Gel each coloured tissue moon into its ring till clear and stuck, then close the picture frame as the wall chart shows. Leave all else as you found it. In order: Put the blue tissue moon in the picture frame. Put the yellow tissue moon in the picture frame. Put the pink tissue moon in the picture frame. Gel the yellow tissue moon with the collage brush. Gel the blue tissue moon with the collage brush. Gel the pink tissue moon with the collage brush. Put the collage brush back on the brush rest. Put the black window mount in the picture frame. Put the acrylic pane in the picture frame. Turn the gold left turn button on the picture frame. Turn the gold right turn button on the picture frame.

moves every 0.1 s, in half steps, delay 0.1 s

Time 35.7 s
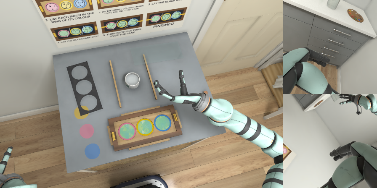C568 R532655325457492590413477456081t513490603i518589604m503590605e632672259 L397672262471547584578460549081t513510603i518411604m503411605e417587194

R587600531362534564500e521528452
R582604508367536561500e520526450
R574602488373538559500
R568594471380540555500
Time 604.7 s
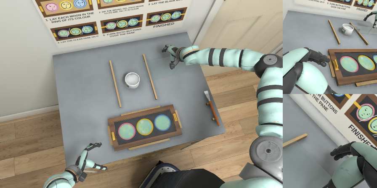C568 R545726385488599498465498594081t513488603i517590603m503591604e616648332 L471713267580559510531473409081t513510603i518411604m503411606e463689170

hold
hold
hold
hold
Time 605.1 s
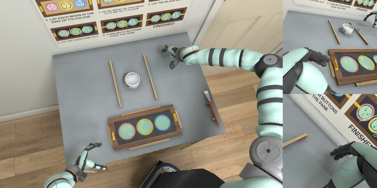C568 R545726385488599498465498594081t513488603i517590603m503591604e616648332 L471713267580559510531473409081t513510603i518411604m503411606e463689170

hold
hold
hold
hold
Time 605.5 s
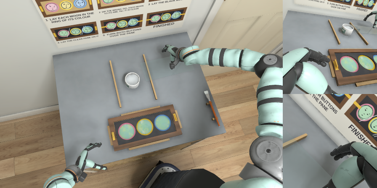C568 R545726385488599498465498594081t513488603i517590603m503591604e616648332 L471713267580559510531473409081t513510603i518411604m503411606e463689170

hold
hold
hold
hold
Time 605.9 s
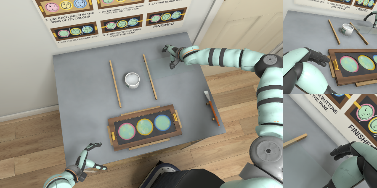C568 R545726385488599498465498594081t513488603i517590603m503591604e616648332 L471713267580559510531473409081t513510603i518411604m503411606e463689170

hold
hold
hold
hold
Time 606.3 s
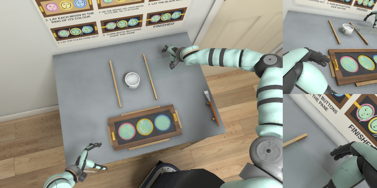C568 R545726385488599498465498594081t513488603i517590603m503591604e616648332 L471713267580559510531473409081t513510603i518411604m503411606e463689170

hold
hold
hold
hold
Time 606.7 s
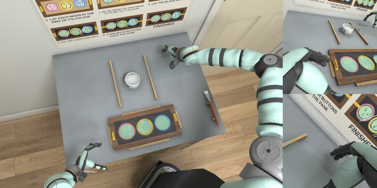C568 R545726385488599498465498594081t513488603i517590603m503591604e616648332 L471713267580559510531473409081t513510603i518411604m503411606e463689170

hold
hold
hold
hold
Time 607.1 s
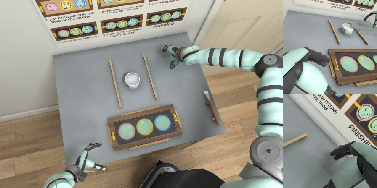C568 R545726385488599498465498594081t513488603i517590603m503591604e616648332 L471713267580559510531473409081t513510603i518411604m503411606e463689170

hold
hold
hold
hold
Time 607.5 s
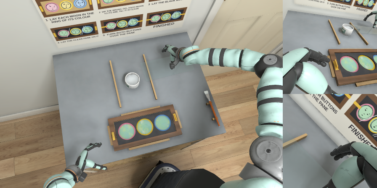C568 R545726385488599498465498594081t513488603i517590603m503591604e616648332 L471713267580559510531473409081t513510603i518411604m503411606e463689170

hold
hold
hold
hold
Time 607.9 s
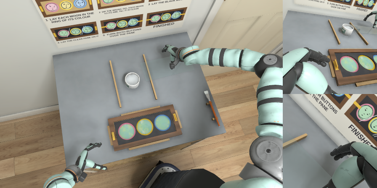C568 R545726385488599498465498594081t513488603i517590603m503591604e616648332 L471713267581559510531473409081t513510603i518411604m503411606e463689170

hold
hold
hold
hold
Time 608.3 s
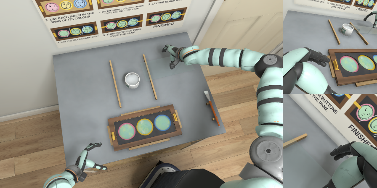C568 R545726385488599498465498594081t513488603i517590603m503591604e616648332 L471713267580559510531473409081t513510603i518411604m503411606e463689170

hold
hold
hold
hold
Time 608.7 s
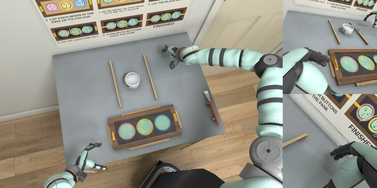C568 R545726385488599498465498594081t513488603i517590603m503591604e616648332 L471713267580559510531473409081t513510603i518411604m503411606e463689170

R502502495503502496500t500499499i500501499m500502499
R503506492503502492500t500493496i500507496m500508496
R504508489504502489500t501488493i500513492m500513492
R505510487506504486500t499485491i500515490m500513492
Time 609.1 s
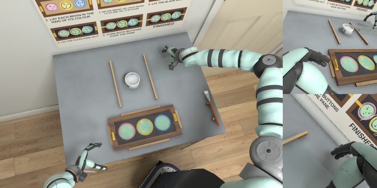C568 R546728384493600500467498594081t513481599i518597600m503598600e615649332 L471713267580559510531473409081t513510603i518411604m503411606e463689170

R505510487506504486500t498491493m500510492
R505508487505504488500t499495495
R504506489504502491500
R504506494504502494500
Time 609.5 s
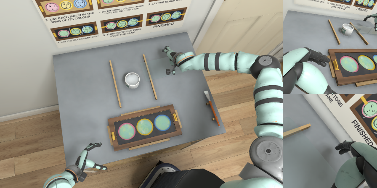C568 R547731382502600504469497595081t512472592i518607592m503608593e613650333 L471713267581559510531473409081t513510603i518411604m503411606e463689170

R503512496
R501518497
R501522497e483512502
R500524496
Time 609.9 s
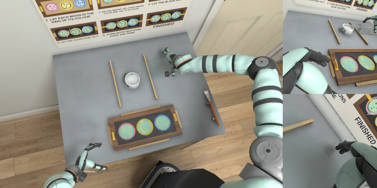C568 R547736382504600505469497595081t512472592i518607592m503608593e611653333 L471713267580559510531473409081t513510603i518411604m503411606e463689170

R501520497
R501518497
R501510497
R501500497
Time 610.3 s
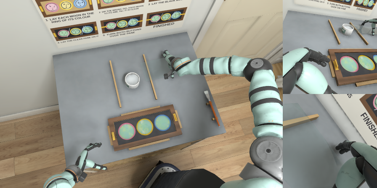C568 R547740382504600505469497595081t512471592i518607592m503608593e610655333 L471713267581559510531473409081t513510603i518411604m503411606e463689170

hold
hold
hold
hold
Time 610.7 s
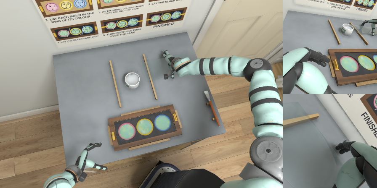C568 R547740382504600505469497595081t512471592i518607592m503608593e610655333 L471713266580559510531473409081t513510603i518411604m503411606e463689170

hold
hold
hold
hold
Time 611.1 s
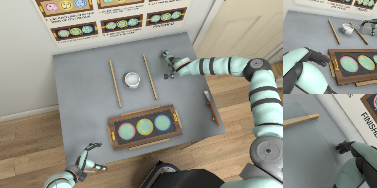C568 R547740382504600505469497595081t512471592i518607592m503608593e610655333 L471713267581559510531473409081t513510603i518411604m503411606e463689170

hold
hold
hold
hold
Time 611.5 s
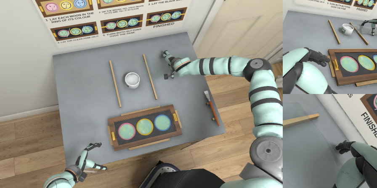C568 R547740382504600505469497595081t512471592i518607592m503608593e610655333 L471713266581559510531473409081t513510603i518411604m503411606e463689170

hold
hold
hold
hold
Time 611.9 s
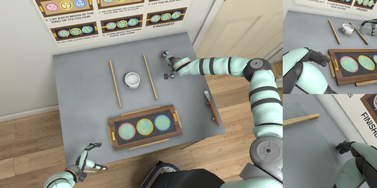C568 R547740382504600505469497595081t512471592i518607592m503608593e610655333 L471713266581559510531473409081t513510603i518411604m503411606e463689170

hold
hold
hold
hold
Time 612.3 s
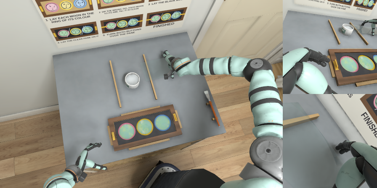C568 R547740382504600505469497595081t512471592i518607592m503608593e610655333 L471713266581559510531473409081t513510603i518411604m503411606e463689170

hold
hold
hold
hold
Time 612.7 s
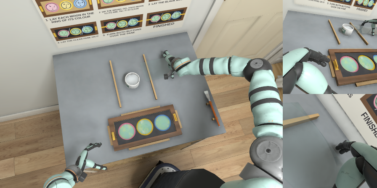C568 R547740382504600505469497595081t512471592i518607592m503608593e610655333 L471713266581559510531473409081t513510603i518411604m503411606e463689170

hold
hold
hold
hold
